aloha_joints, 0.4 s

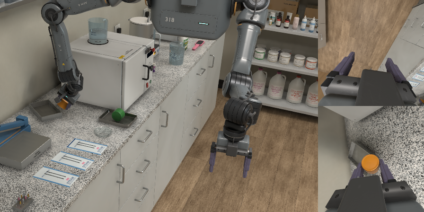R joints 14 74 -106 90 -33 -40 -59, -83 -602 94, -41 -48 -78, 4 84 -54, 48. L joints 34 -5 11 73 -33 -109 25, 599 229 318, 0 0 -100, 0 -100 0, 94. Torso joints 786. Base. Camera 1792 190 1115, -88 -15 -45, -19 98 6
[0.591, -0.087, 0.184, 1.275, -0.568, -1.897, 0.438, 1.00, 0.246, 1.292, -1.859, 1.576, -0.582, -0.695, -1.038, 0.51, 0.786, 0.000, 0.000, 0.000]

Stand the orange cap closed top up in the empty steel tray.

[0.591, -0.087, 0.183, 1.275, -0.568, -1.897, 0.438, 1.00, 0.255, 1.260, -1.917, 1.419, -0.577, -0.598, -1.355, 0.48, 0.786, 0.000, 0.000, 0.000]
